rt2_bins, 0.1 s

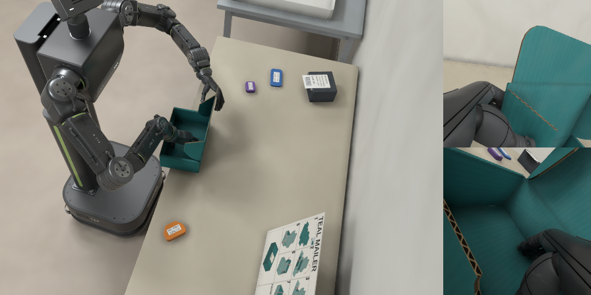R 411 -1 814, 3 1 -100, 85 53 3, 81, tips 13 -8 103, 18 88 105, 4 88 106, -11 90 102, -24 88 86. L 471 108 977, 3 -85 -53, -100 -4 0, 44, tips 13 -18 106, 17 -72 108, 3 -77 105, -11 -81 102, -23 -81 90. Base. Camera 795 -928 2373, -13 52 -84, 95 32 6

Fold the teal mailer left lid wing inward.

0 128 128 128 128 128 128 0 128 128 128 128 128 128 128 128 128 128 128 128 128 128 128 129 127 128 128 128 130 121 128 134 127 128 129 127 128 132 128 128 133 128 128 131 129 128 128 128
